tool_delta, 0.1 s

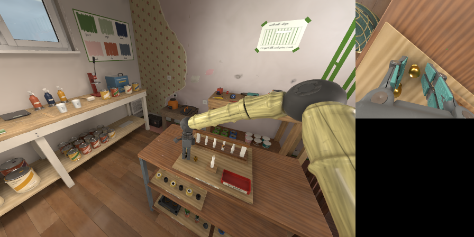R 57 587 589, -1 100 0, 10 0 100, 46. Camera 1407, 0 47 88, 100 0 0

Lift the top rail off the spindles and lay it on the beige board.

R500500495500500500500
